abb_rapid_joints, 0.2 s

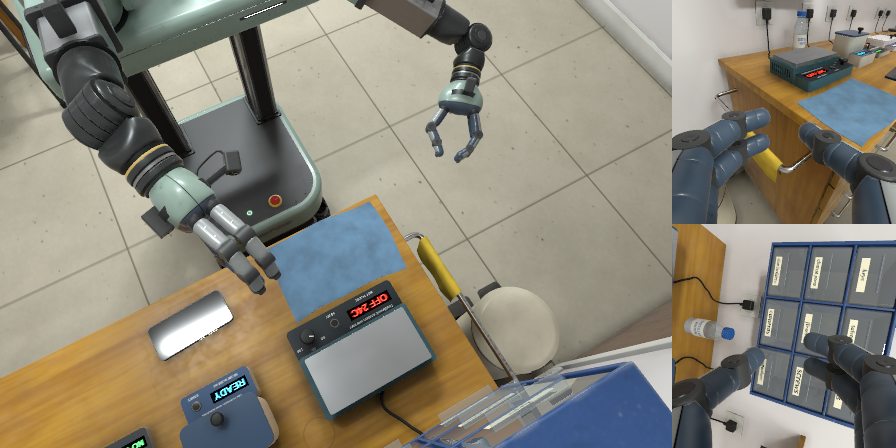R joints 0 105 78 27 -40 -34, 748 -95 1213, 89 29 -35, 30 21 93, 32, tips 0 -25 145, 12 24 146, -12 24 146. L joints 44 67 120 78 -80 -21, 586 356 896, 72 -64 -26, -67 -75 0, 23, tips 0 21 146, 12 -19 146, -12 -19 146. Torso joints 659. Camera 921 -82 1720, -34 17 -92, 47 88 -1
T_ROB_R: MoveAbsJ [-0.3,105.1,77.9,26.9,-39.6,-33.8], vmax, fine, tool0;
T_ROB_R: g_MoveTo 31.9;
T_ROB_R: Set_thumb [0.0,-25.0,145.3];
T_ROB_R: Set_index [11.5,24.0,146.5];
T_ROB_R: Set_middle [-11.5,24.0,146.5];
T_ROB_L: MoveAbsJ [43.6,67.3,119.6,77.7,-80.2,-21.0], vmax, fine, tool0;
T_ROB_L: g_MoveTo 23.2;
T_ROB_L: Set_thumb [0.0,20.9,145.7];
T_ROB_L: Set_index [11.5,-19.4,146.5];
T_ROB_L: Set_middle [-11.5,-19.4,146.5];
Set_torso [659.0];

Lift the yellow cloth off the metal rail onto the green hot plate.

T_ROB_R: MoveAbsJ [-3.0,102.7,76.1,21.8,-28.5,-23.4], vmax, fine, tool0;
T_ROB_R: g_MoveTo 32.5;
T_ROB_R: Set_thumb [0.0,-25.3,145.3];
T_ROB_R: Set_index [11.5,24.5,146.9];
T_ROB_R: Set_middle [-11.5,24.5,146.9];
T_ROB_L: MoveAbsJ [43.6,67.3,119.7,77.6,-80.2,-21.0], vmax, fine, tool0;
T_ROB_L: g_MoveTo 23.3;
T_ROB_L: Set_thumb [0.0,20.8,145.8];
T_ROB_L: Set_index [11.5,-19.6,146.5];
T_ROB_L: Set_middle [-11.5,-19.6,146.5];
